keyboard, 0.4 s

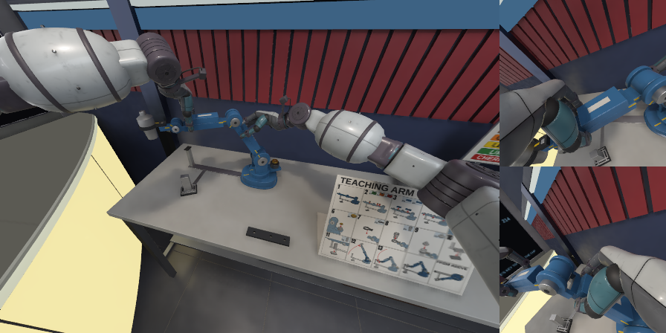R -32 336 654, -84 49 -22, -24 1 97, 38, tips 20 29 153, 30 86 155, 5 87 155. L -227 276 603, 3 100 1, 25 0 -97, 38, tips 21 -28 153, 29 -86 154, 5 -88 154. Base. Head 3 39. Camera 1483, 0 63 78, 100 0 0

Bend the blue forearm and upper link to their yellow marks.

R> a1 f5 x14 thumb -4 -26 8 index 1 18 6 middle -1 9 3 L> f1 x14 thumb -4 27 8 index 0 -16 5 middle -1 -10 3
